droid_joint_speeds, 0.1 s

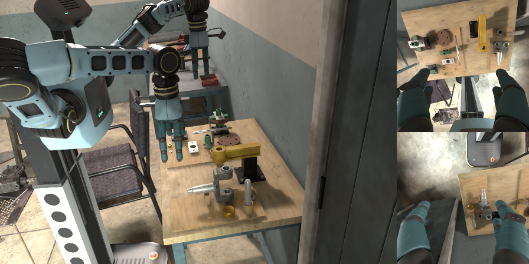R joints -9 133 22 117 -48 78 125, 389 -272 317, 0 0 -100, 0 100 0, 112, tips 19 -66 131, 19 66 131, -19 66 131, -19 -66 131. L joints 128 24 -102 80 -56 100 -34, 466 88 399, 0 0 -100, 0 -100 0, 112, tips 19 66 131, 19 -66 131, -19 -66 131, -19 66 131. Torso joints 724. Base. Camera 495 -963 715, -5 88 -47, 100 1 -9

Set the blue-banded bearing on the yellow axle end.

[0.02, 0.00, 0.00, 0.01, 0.00, 0.00, 0.01, 0.00, 0.000, 0.000, 0.000, 0.000, 0.000, 0.000, 0.000, 0.000, 0.000, 0.000, 0.000, 0.000, 0.01, 0.01, 0.00, 0.02, 0.00, 0.00, 0.01, 0.00, 0.000, 0.000, 0.000, 0.000, 0.000, 0.000, 0.000, 0.000, 0.000, 0.000, 0.000, 0.000, 0.000, 0.000, -0.249, 0.36]
